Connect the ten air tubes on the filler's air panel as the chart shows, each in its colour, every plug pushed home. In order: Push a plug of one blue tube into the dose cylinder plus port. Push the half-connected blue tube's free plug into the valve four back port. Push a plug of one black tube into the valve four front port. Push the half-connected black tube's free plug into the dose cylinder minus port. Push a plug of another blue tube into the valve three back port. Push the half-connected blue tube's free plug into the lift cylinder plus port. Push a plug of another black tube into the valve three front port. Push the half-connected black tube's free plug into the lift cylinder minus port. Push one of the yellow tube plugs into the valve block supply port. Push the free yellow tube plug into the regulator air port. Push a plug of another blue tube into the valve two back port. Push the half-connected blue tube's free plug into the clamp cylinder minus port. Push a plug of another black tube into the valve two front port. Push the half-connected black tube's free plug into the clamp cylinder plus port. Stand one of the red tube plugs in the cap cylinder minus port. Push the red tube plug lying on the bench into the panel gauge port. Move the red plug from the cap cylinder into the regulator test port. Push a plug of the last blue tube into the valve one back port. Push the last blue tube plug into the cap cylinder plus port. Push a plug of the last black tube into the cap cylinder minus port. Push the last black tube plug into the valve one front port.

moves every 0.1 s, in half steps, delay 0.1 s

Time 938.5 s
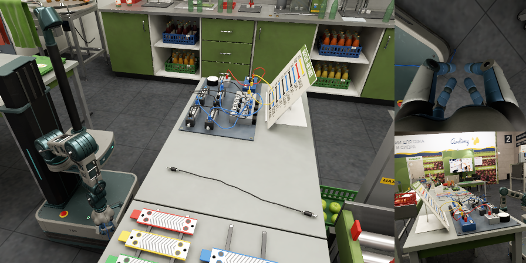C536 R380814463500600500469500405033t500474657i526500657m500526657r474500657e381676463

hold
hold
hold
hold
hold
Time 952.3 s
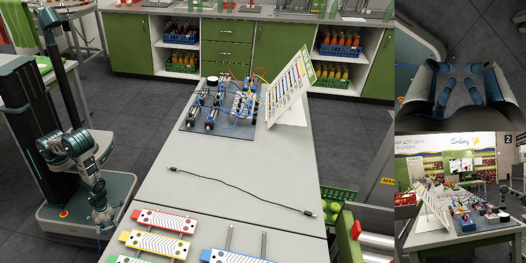C536 R383808460500600500470500405034t500474657i526500657m500526658r474500658e379671461

R451512476
R455510478499500498500
R472506485
R489502495
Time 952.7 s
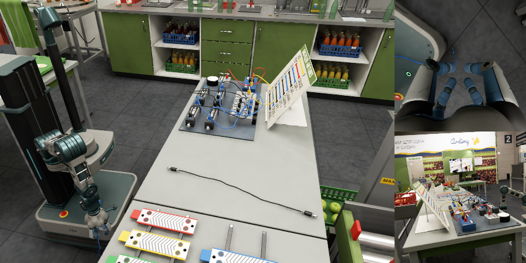C536 R373811455501600500470500405034t500474657i526500657m500526658r474500658e371673456

hold
hold
R493520497507512503500t500493500i507500500m500507500r493500500
R487540495513522505500
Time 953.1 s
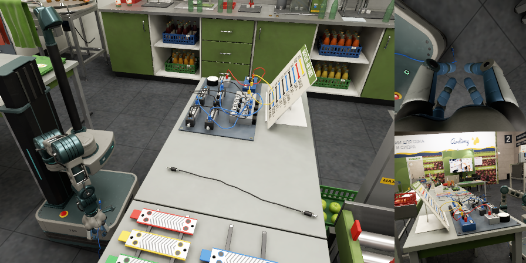C536 R372812455500600502466501406036t500472658i527500658m500527658r473500658e371675454

R484548494515526504500
R482548495515526504500i503500500
R481548494517526503500
R483548493517526503500e465554468
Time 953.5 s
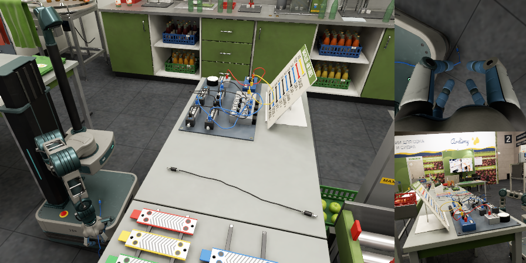C536 R369823454498599514449511415047t500467658i533500658m500533658r467500658e368686446

R481546494515528504500
R484544494515526504500
R489528495
R496508498503504500500
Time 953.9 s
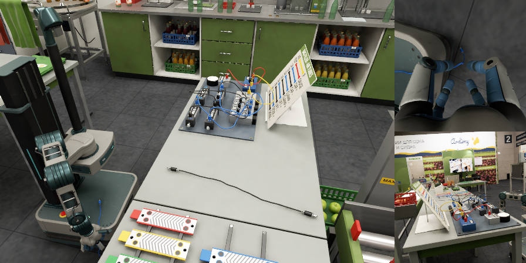C536 R365832453498597524435517426047t500467658i533500658m500533658r467500658e362696441

hold
R500500500
R498504501
R500518503
